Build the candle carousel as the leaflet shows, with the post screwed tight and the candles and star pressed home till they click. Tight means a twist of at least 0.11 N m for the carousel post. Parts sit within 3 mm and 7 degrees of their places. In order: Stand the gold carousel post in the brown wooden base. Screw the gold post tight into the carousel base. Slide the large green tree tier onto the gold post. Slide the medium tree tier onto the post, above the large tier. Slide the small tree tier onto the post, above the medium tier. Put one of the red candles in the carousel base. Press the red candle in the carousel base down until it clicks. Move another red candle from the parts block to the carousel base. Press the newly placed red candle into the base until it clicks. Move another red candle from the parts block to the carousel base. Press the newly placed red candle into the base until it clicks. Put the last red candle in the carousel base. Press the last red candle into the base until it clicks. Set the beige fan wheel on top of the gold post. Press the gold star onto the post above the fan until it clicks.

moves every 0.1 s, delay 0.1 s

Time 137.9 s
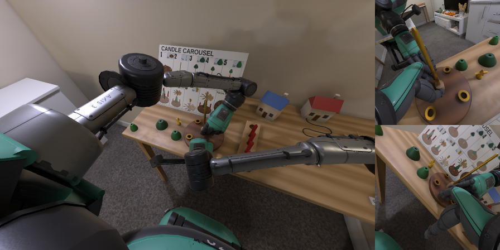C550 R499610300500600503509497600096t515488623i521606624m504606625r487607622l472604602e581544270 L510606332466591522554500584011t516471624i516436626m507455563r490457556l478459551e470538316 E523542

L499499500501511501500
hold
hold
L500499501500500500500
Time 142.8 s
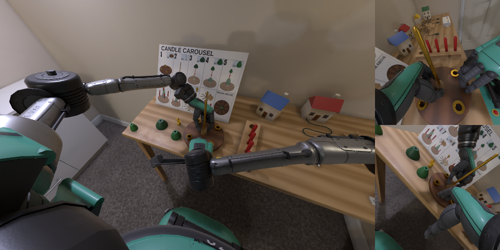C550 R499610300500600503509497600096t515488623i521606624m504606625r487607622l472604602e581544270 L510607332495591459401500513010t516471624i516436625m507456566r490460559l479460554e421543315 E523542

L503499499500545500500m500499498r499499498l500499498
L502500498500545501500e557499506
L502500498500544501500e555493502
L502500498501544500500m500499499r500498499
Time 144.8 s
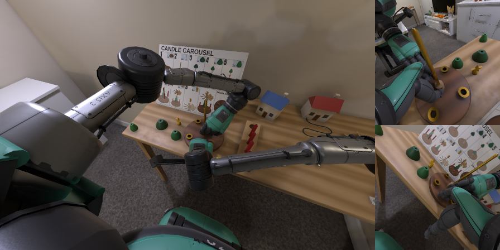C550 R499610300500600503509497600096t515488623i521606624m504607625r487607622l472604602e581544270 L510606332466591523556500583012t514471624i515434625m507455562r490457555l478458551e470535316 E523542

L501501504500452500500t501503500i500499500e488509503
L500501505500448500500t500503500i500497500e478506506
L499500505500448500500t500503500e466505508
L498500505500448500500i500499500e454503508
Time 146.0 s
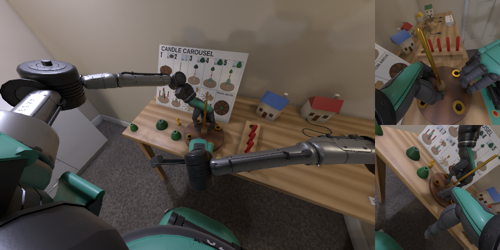C550 R499610300500600503509497600096t515488623i521606624m504606626r487607622l472604602e581544270 L509607333503591459401499490019t515477624i516429626m506456572r490459563l478460557e416536313 E523542

L499499498500473499500r500500502l501500501
Rm501493502 L499500499500479500500e491481494
L499501499500480500500
Rm500493501 L499500499500479500500l500501501e496489496
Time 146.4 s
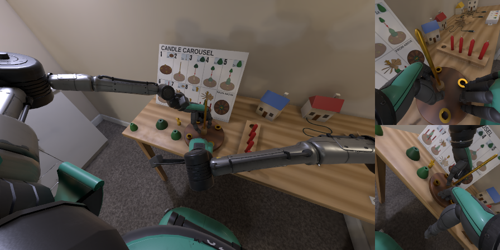C550 R499610300500600503509497600096t515488623i521606624m504606626r487607622l472604602e581544270 L509606332522591465416499446019t515477624i516429626m506456574r490459566l479460559e406528308 E523542

L499500498499479500500e491504494
L499501499499478500500i499500500e489517493
L499500501500480500500
L499499502501489500500
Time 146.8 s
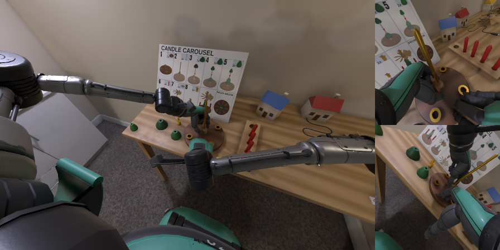C550 R499610300500600503509497600096t515488623i521606624m504606625r487607622l472604602e581544270 L509606331531591473437498423019t515477624i515429626m506456574r490459566l478461560e403529306 E523542

L500500501
Rm501494502
hold
Lt500497501i500505500
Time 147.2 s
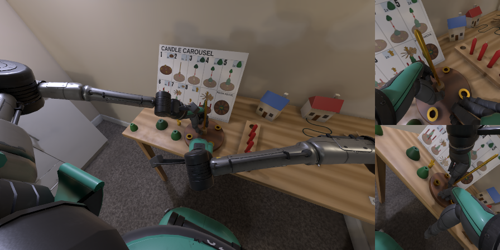C550 R499610300500600503509497600096t515488623i521606624m504606625r487607622l472604602e581544270 L509606332534591477444499417019t515477624i515429626m506456574r490459566l478461560e402531305 E523542

L500502500500501500500i500506500
L501502500500502500500t500496500i500506500
L501502500500503500500t500494500i500506500
L500501500500506500500t500498499i500503499
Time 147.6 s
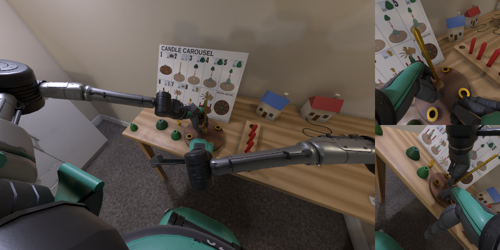C550 R499610300500600503509497600096t515488623i521606624m504607625r487607622l472604602e581544270 L509607332533591476443499418014t515474625i515434626m506456574r490459566l478461560e402531305 E523542

L500501501499510500500t500492498i501508498m500500499r500500499l501500499
L501501501499514500500t501487496i502514495m500500497r500500497l501500497e504497503
Rm500493502 L501500501500519500500t501485496i503516495
L501500501500522500500m500500497r500500497l501500497
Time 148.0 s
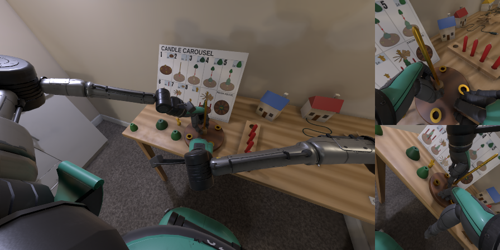C550 R499610300500600503509497600096t515488623i521606624m504606625r487607622l472604602e581544270 L509607332529591470430499429011t515471624i515436625m506456572r490459564l479461558e403530306 E523542

L502500502500524500500i503516495m500500497r500500497l501500497
L502500502500529500500m500500497
L502499501500534500500t500485496m500500497r500500497l500500498
L503499501500538499500m500500497r500500497l500500498e528514515
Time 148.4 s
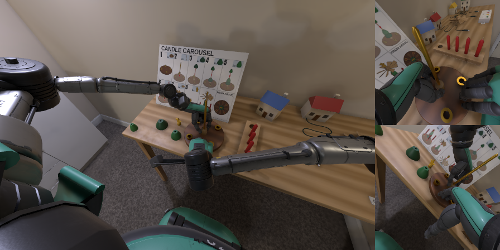C550 R499610300500600503509497600096t515488623i521606624m504607625r487607622l472604602e581544270 L509607332514591462408498462011t516471624i516436625m506456569r490460561l479461555e408533309 E523542

L503499501500541499500
L504499500500543499500m500500497r500499497l500499498
L504499500500544500500e551508516
L503499499500544500500m500500497e555504513
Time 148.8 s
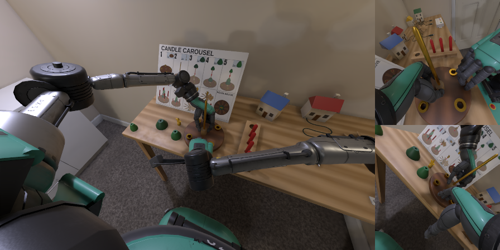C550 R499610300500600503509497600096t515488623i521606624m504606625r487607622l472604602e581544270 L510607332490591460403500523011t516471624i516436625m506456565r490459558l479460552e423539316 E523542

Rm500494502 L503499499500544500500
L503499498501544500500m500499498r499499499l500499499
L502499498501545500500e554500500
L501499498501545501500
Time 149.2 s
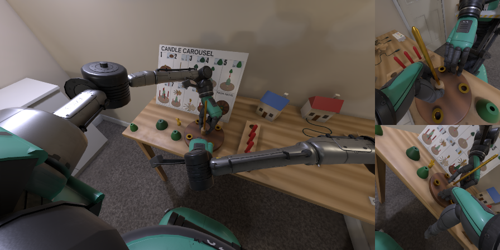C550 R499610300500600503509497600096t515488623i521606624m504606625r487607622l472604602e581544270 L510607332469591474437501578011t515471624i516436625m506455563r490459556l479459551e446541320 E523542

L501499498501544501500
L500499498501544501500e537495494
L499499498501545501500
L499499498501545501500
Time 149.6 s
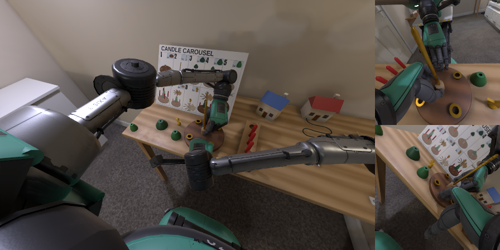C550 R499610300500600503509497600096t515488623i521606624m504606625r487607622l472604602e581544270 L510607332460591499499500600011t515471624i516436625m506455562r490458556l478459551e464540318 E523542

L499499498501544501500e513489497
L498498498501539500500
L498498499500530500500
L499498500500519501500
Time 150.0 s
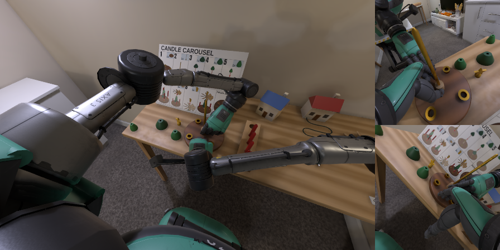C550 R499610300500600503509497600096t515488623i521606624m504606625r487607622l472604602e581544270 L510606332467591523557500582011t515471624i516436625m506455562r490458556l478459551e470536316 E523542

Lt503485495r500499500l500499500
L500499500500501500500
hold
Lt502486496i502515495
L501498501500498500500t501493498i501507498
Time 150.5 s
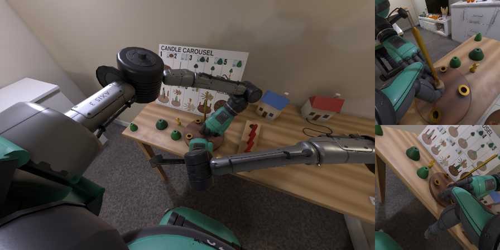C550 R499610300500600503509497600096t515488623i521606624m504607625r487607622l472604602e581544270 L510606332469591527566500575011t515471624i516436625m506455562r490458556l478458551e470535316 E523542

L501498501500495500500t499500500i500499500
L501499501500488500500t500501500
L501499502500478500500t500502500i500499500e501504499
L501500503500466500500t501502500i500499500
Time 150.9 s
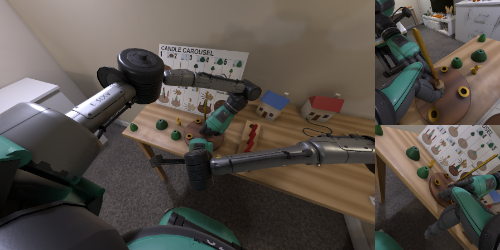C550 R499610300500600503509497600096t515488623i521606624m504607625r487607622l472604602e581544270 L510606332467591524559500581013t514472624i516434626m506455562r490457556l478458551e470536316 E523542

L501501504500455500500t501503500i500497500
L500502505499450500500t500504500i500496500e482509504
Rm500492502 L499500506499448499500t500503500i500497500m500501503r500501502l500501502e470504508
L498500505500448499500m500502507r500503504e457502509
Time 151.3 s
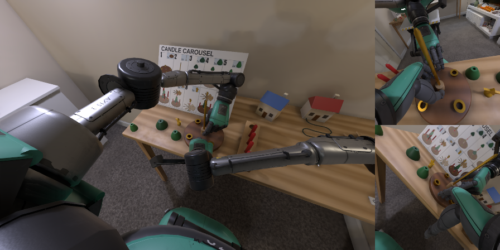C550 R499610300500600503509497600096t515488623i521606624m504607625r487607622l472604602e581544270 L510606332458591500500500600018t515475624i516431626m506455562r490457556l478458551e467540317 E523542

L497500504500448500500m500501508r500502506l501502506e447501507
L497499504500448500500m500501507r500501504l501501503e439499503
L497499503500448499500m500500505e434497498
L496500502500448499500m500500502r500500502l501501503
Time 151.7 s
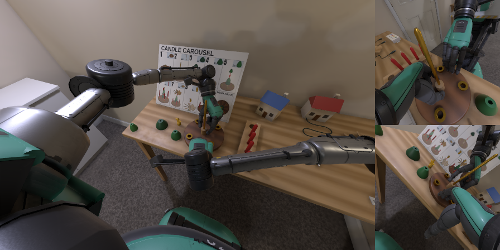C550 R499610300500600503509497600096t515488623i521606624m504607625r487607622l472604602e581544270 L510606333470591471429499571019t515477624i516429626m506457571r490460562l478460556e446540320 E523542

L496499501500447499500i499500500m500499502r500500502e433492485
L495500500501447499500r500500502e438488481
L495500499501448500500r500500502l500500502e446485478
L497500498500456499500r500500502e461486481
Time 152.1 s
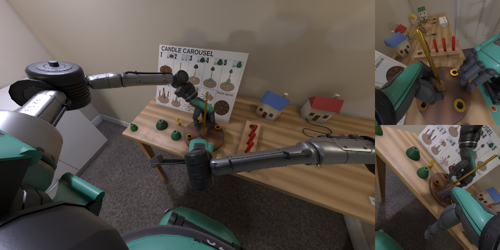C550 R499610300500600503509497600096t515488623i521606624m504607625r487607622l472604602e581544270 L509606333499591459400499499019t515477624i515429626m507456574r490460564l479461558e418537314 E523542

Rm500492503 L499499498500469498500
L499500498500477500500e489483493
L499500499500479500500
Rm500491502 L499500499500479500500
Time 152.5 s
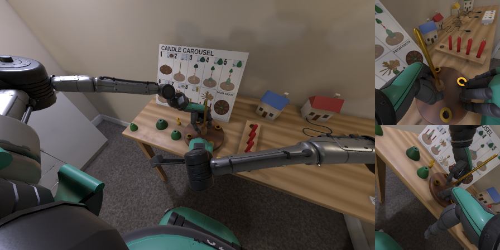C550 R499610300500600503509497600096t515488623i521606624m504607626r487607622l472604602e581544270 L509606332520591465414499449020t515477624i515429626m507456574r490460566l479461560e407530308 E523542

L499501498499479500500e495494496
L500500499499478500500e491511494
L499500501500479500500e487520492
L499500502500486500500
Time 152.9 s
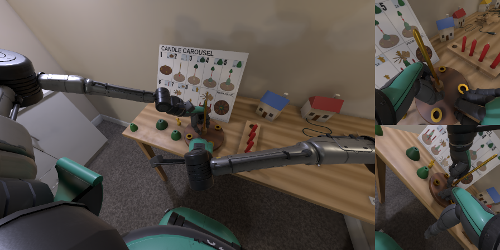C550 R499610300500600503509497600096t515488623i521606624m504607626r487607622l472604602e581544270 L509606332530591472434499425020t515477624i515429626m507456574r490460566l479461560e403528306 E523542

Rm500492501
hold
Rm500491501 L500500501
Lt500498501i500504500
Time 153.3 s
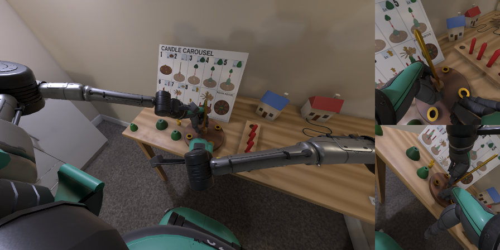C550 R499610300500600503509497600096t515488623i521606624m504607625r487607622l472604602e581544270 L509606332533591476443499418020t515477624i515429626m507456574r490460566l479461560e402532305 E523542

L500501500501501500500t500496500i500506500
L500502500501503500500t500495500i500506500
Rm500491502 L500502500500504500500t500495500i500506500
L500500501500505500500t500496500i500502500
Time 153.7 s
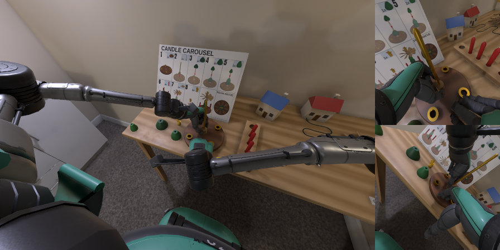C550 R499610300500600503509497600096t515488623i521606624m504607625r487607622l472604602e581544270 L509607332533591476442499419014t515474624i515434626m507456574r490460566l479461560e402532305 E523542

L500500501500508500500t500498500i501505499
Rm500491503 L501501500500513500500t501492498i502511497m500500498r500500498l500500498
L501501501500518500500t501487496i503516495m500500497r500500497l501500497
L501501501500521500500t501485495i503517494m500500497e507502505
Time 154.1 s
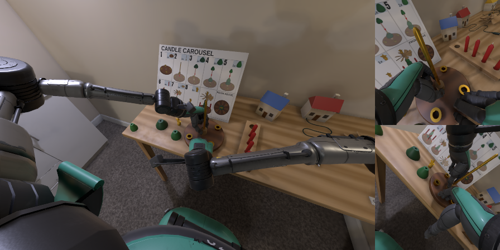C550 R499610300500600503509497600096t515488623i521606624m504607625r487607622l472604602e581544270 L509607332530591472432500427012t515472625i515435626m507456574r490460566l479461559e403530306 E523542

L502500501500523501500t500490497i502514496m500500497r500500497l501499497e505515504
L502500501500529501500t499495499i500508498m500500497r500500497
L502500501500536500500m500500497l500500498
L503500501500540499500t500493498i501509497m500500497r500500497l500500498
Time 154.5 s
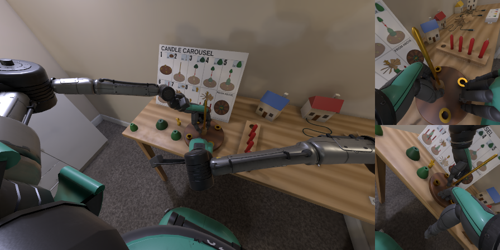C550 R499610300500600503509497600096t515488623i521606624m504607625r487607622l472604602e581544270 L509607333517592464411499455011t516471624i515436626m507456570r490460562l479460556e407534309 E523542

L503500500499543499500t500491498i502511497m500500497l500500498
Rm500491502 L503500500500544500500t500489497i502513496m500500497r500499497l500499498
L503499500500544500500t500495498i501508498m500500497l500499498
L503500499500544500500e554503513
